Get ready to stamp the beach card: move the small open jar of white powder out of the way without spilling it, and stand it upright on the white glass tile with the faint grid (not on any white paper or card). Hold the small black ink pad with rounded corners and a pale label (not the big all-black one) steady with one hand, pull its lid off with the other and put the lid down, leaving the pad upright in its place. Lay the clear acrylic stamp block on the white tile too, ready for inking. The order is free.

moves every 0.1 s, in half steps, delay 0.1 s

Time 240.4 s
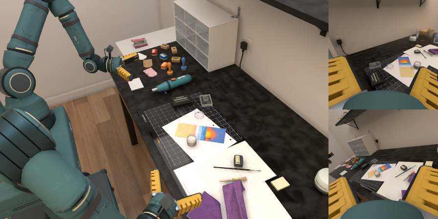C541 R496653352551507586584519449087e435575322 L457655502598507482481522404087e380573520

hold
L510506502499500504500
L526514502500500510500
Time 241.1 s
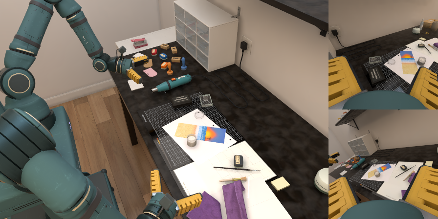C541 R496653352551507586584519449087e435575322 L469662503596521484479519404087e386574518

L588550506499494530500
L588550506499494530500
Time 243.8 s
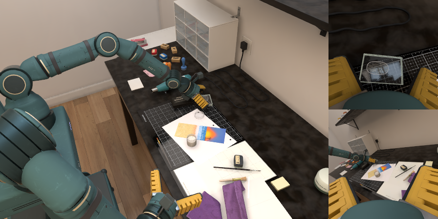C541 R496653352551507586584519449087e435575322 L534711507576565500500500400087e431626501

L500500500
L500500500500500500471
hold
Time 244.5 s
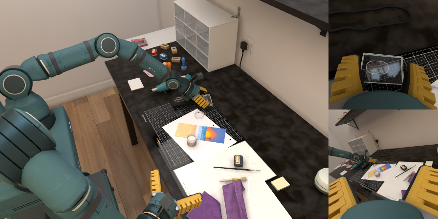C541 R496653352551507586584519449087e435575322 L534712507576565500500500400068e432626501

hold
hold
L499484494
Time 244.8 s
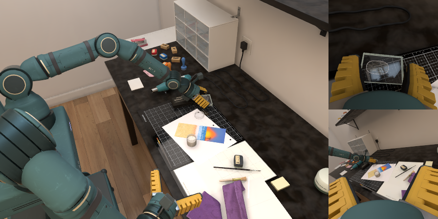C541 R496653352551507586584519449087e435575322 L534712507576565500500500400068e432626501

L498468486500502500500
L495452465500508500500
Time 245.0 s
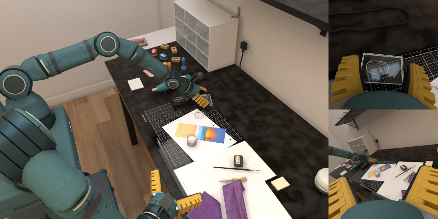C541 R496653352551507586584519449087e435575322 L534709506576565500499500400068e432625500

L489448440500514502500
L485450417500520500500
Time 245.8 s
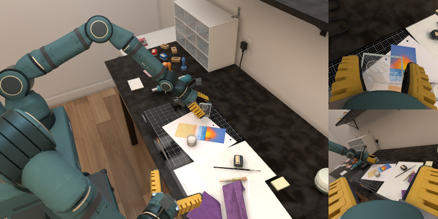C541 R496653352551507586584519449087e435575322 L527695468572565477469501405068e432605491

L480492394498526500500e505496483
L480496394500526500500e507502481
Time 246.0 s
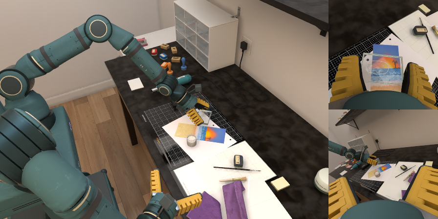C541 R496653352551507586584519449087e435575322 L525694456570565470460500408068e432603489

L479500391500526500500e510506477
L480504394500524500500e512512476
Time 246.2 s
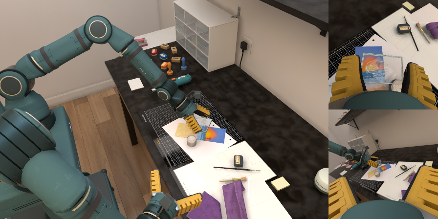C541 R496653352551507586584519449087e435575322 L523693444566565463451500413068e433603486

L480508394500524500500e514520476
L481510392500526500500e516528476
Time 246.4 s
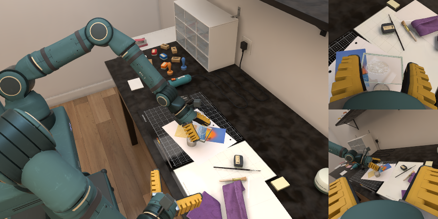C541 R496653352551507586584519449087e435575322 L521694436564565459445500416068e435604483

L480514394500526500500e516534478
L480520396498526500500e518544475
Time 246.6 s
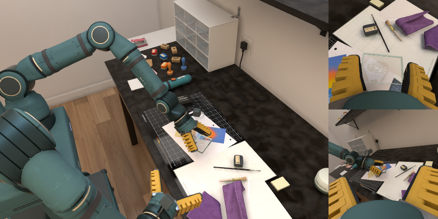C541 R496653352551507586584519449087e435575322 L519695420558565451435501424068e436607480

L481526400498524500500
L482536408500522500500
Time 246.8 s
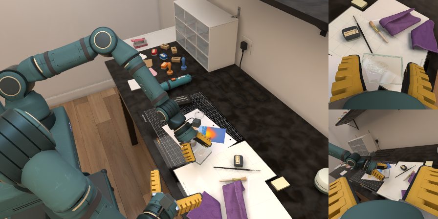C541 R496653352551507586584519449087e435575322 L516697410553565446429500430068e438611477

L485542427500516500500e514562478
L491538456500510500500e509548483
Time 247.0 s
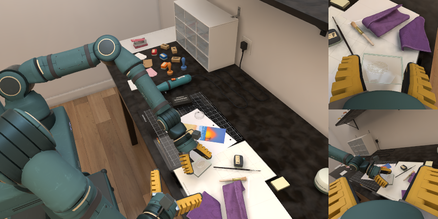C541 R496653352551507586584519449087e435575322 L515702400549565442423500436068e440619475

L495530479500506500500e506534489
L499516494
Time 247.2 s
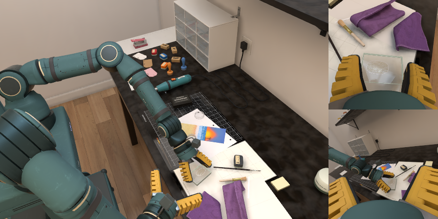C541 R496653352551507586584520449087e435575322 L514706396547565441421500438068e441624473

hold
hold
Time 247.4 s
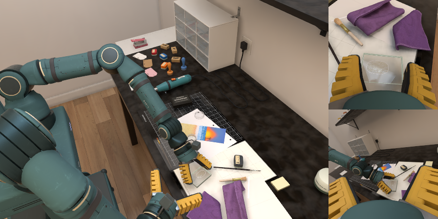C541 R496653352551507586584519449087e435575322 L514707395547565440421500439068e442626473

hold
L500508500
L500516500
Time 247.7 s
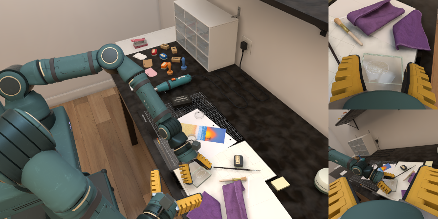C541 R496653352551507586584519449087e435575322 L514707395547565440421500439068e442626472

L500516500
L502512502
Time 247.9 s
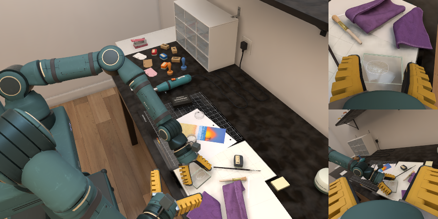C541 R496653352551507586584519449087e435575322 L514709395546565440421500439068e442628472

L500512502
L500510500500500500518
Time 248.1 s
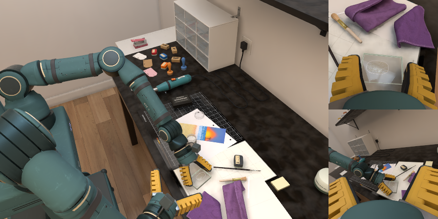C541 R496653352551507586584519449087e435575322 L514711395547565440421500439068e442629472

hold
hold
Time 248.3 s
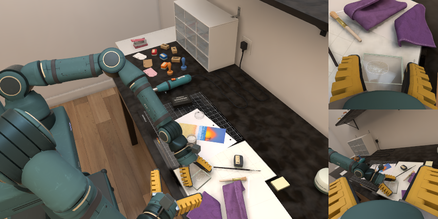C541 R496653352551507586584519449087e435575322 L514712395547565440421500439068e442630472

hold
hold
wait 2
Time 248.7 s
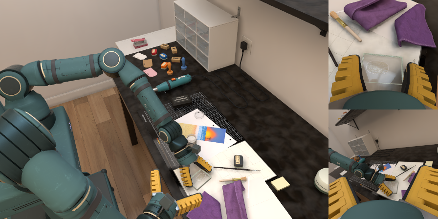C541 R496653352551507586584519449087e435575322 L514712395547565440421500439068e442630472

hold
hold
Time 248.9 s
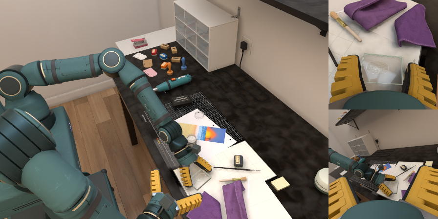C541 R496653352551507586584519449087e435575322 L514712395547565440421500439076e442630472

hold
hold
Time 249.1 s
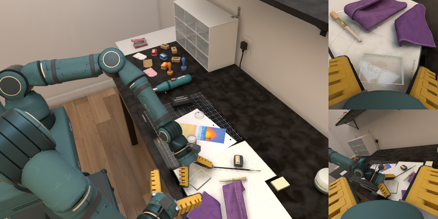C541 R496653352551507586584519449087e435575322 L514712395547565440421500439085e442630472

hold
R503498507495500505500 L497482506
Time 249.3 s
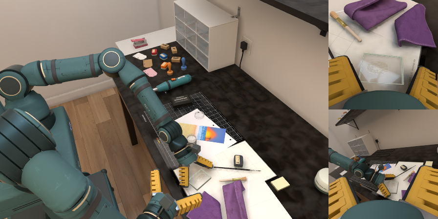C541 R496653352551507586584519449087e435575322 L514712395547565440421500439085e442630472

R508498513488500510500 L496462514500502500500
R511494522479500515500 L491442533500506500500
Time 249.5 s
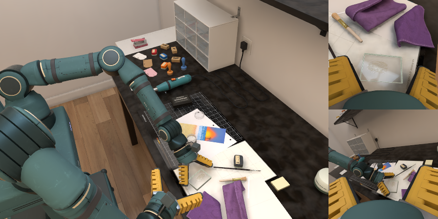C541 R497653353551511586583520448087e435574323 L514709396546565440421500439085e442629473

R514494528475500518500 L483432554500510500500
R515494535473502520500 L478434574500514500500
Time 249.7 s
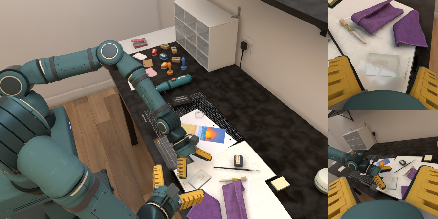C541 R498653356549521584582521447087e434571326 L512702401545565439419500441085e440626478

R516496537470502522500 L476444585498518500500
R518498539470502524500 L477452594498520500500
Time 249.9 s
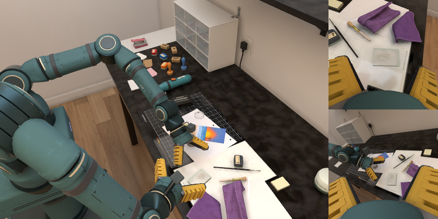C541 R500652359548533581580522444087e432566329 L510695409542566437416500445085e437625490

R517500543470502524500 L477460598500520500500
R517504545470502524500 L475468595500520500500
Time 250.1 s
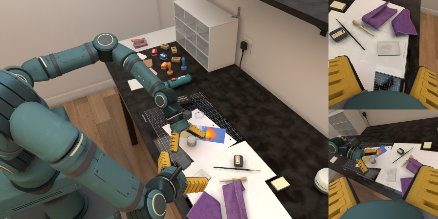C541 R502652364545547576578522441087e430563333 L507690419537565434412501452085e431630502

R517508549468504523496 L473470595498520502500e449528569
R517512559468504521500e503486535 L475474597498520502500
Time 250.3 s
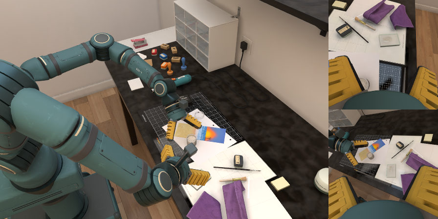C541 R503653368542556572576522439087e429560337 L505687427533565432410501457085e425633511

R516516565471506520494 L474478599500520500500
R516526575471508516500 L474482601500522500500
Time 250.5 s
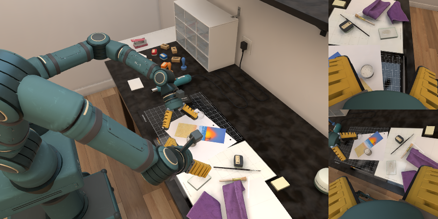C541 R505655376536570562573520434087e430559340 L501684441527565429406500465085e419635518

R517534588472510514500 L476480600500522500500
R511546595476512508500 L477486592500520502500
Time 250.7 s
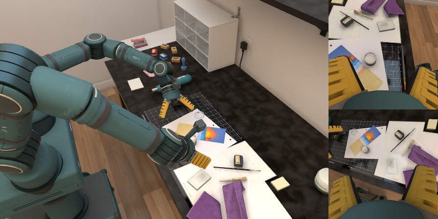C541 R507657385534578553569517430081e432559345 L498682452521565427404501473085e414638523

R507552594484512501496 L481488580500516502500
R502558589491512494500 L485492556500512500500
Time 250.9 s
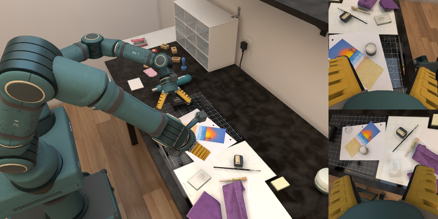C541 R508663396534583544566512426079e437559352 L496680462516565426402500479085e410639527

R499562585495512491500 L490494535500508500500
R495558570500510488497e561562473 L498498516
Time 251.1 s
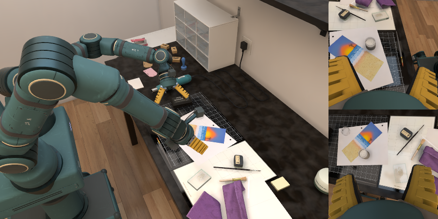C541 R509669406538583540563508423078e443562357 L494679467513565425401501483085e408639529

R495550560502508486500e559570459
R495548558507510483500e560582463
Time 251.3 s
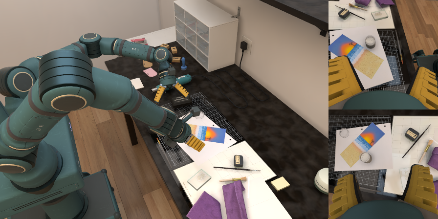C541 R508674411542582539561506421076e449569355 L494679468512565425401500484085e407639529

R492560566509510479500e569604472
R493568572512510474496 L500500502
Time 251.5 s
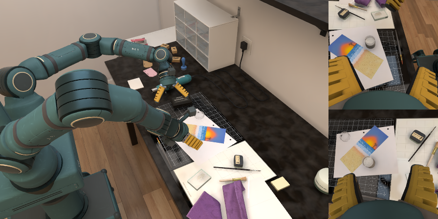C541 R507681420550577539558503419076e456577352 L494679468512565425401500484085e407639529

R492564564512510474500
R487556557512510476500 L500500500
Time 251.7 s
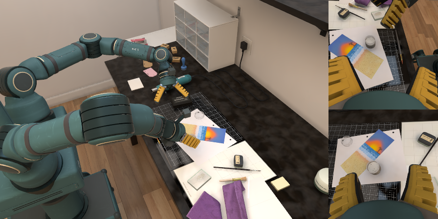C541 R507689428559570540555501417073e464590351 L494679468512565425401500484085e407639529

R490540541509508481500
R494526523506504487500
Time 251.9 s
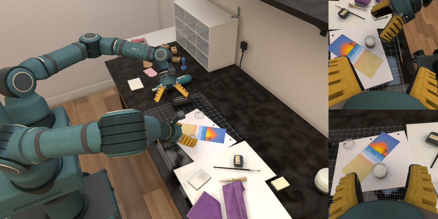C541 R505694433566563541552501415073e470602352 L494679468512565425401500484085e407639529

R496514510
hold
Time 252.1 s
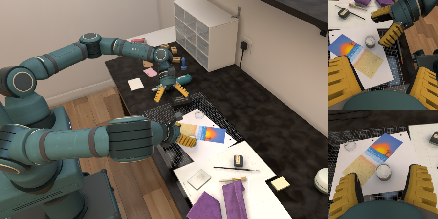C541 R505696435569560541551500414073e472609354 L494679468512565425401500484085e407639529

hold
R502502500
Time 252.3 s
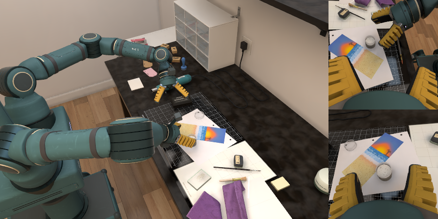C541 R505697435569560541551500414073e473610354 L494679468512565425401500484085e407639529

R510510504
R517522511500500500495
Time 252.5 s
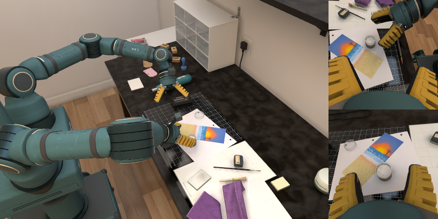C541 R505697436569560541551500414073e473610354 L494679468512565425401500484085e407639529

R522534516
R524542516500500500491
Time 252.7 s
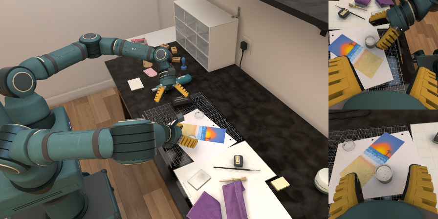C541 R507700437569560541551500414073e473612355 L494679468512565425401500484085e407639529

R519540511
R513532508500500500490
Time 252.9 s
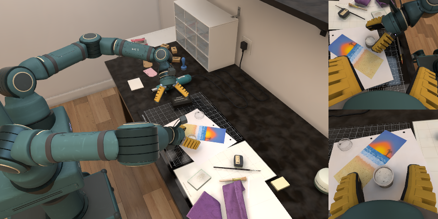C541 R510705439569560541551500414065e475617357 L494679468512565425401500484085e407639529

R507524505
R502518502
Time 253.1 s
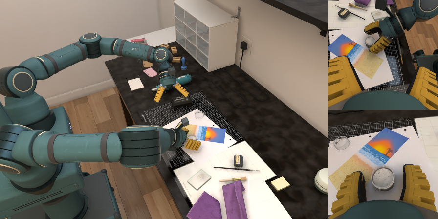C541 R511708440569560541551500414061e475620358 L494679468512565425401500484085e407639529

hold
R500502498
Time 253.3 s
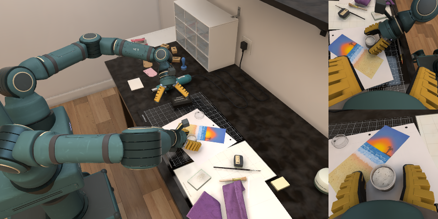C541 R511710440569560541551500414061e476622358 L494679468512565425401500484085e407639529

hold
R500500500500500500471
R500500500
hold
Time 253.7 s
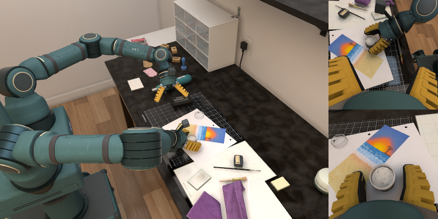C541 R511710440569560541551500414061e476623358 L494679468512565425401500484085e407639529

hold
hold
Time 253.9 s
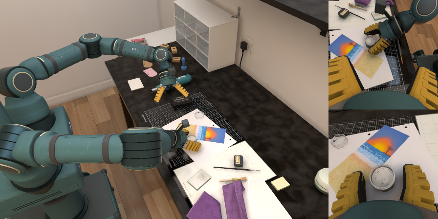C541 R511710440569560541551500414060e476623358 L494679468512565425401500484085e407639529

hold
R500500500500500500495
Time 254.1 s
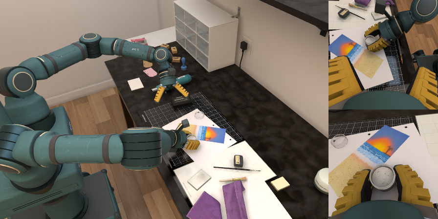C541 R511710440569560541551500414037e476623358 L494679468512565425401500484085e407639529

hold
hold
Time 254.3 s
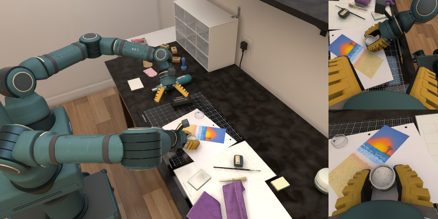C541 R511710440569560541551500414037e476623358 L494679468512565425401500484085e407639529

hold
R505486497
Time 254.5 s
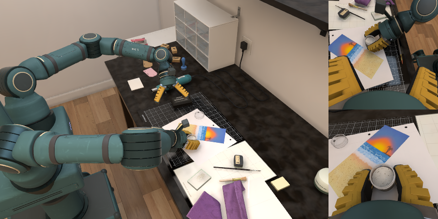C541 R511710440569560541551500414036e476623358 L494679468512565425401500484085e407639529

R513470494500502500500
R535460483500508500500
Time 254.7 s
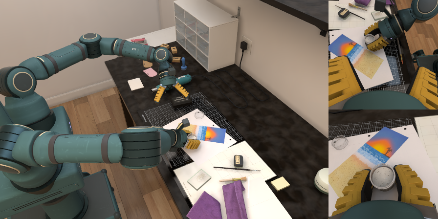C541 R512708439569560541551500414036e476622358 L494679468512565425401500484085e407639529

R555458472500514500500
R573464463500518500500
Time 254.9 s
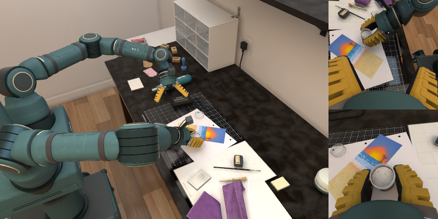C541 R515704438570560539549500413036e475618357 L494679468512565425401500484085e407639529

R586472457500520500500
R590482453500522500500
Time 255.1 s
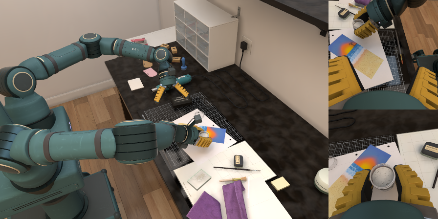C541 R525699433573560533541500409036e474614356 L494679468512565425401500484085e407639529

R593488452500522500500
R592496454500522500500
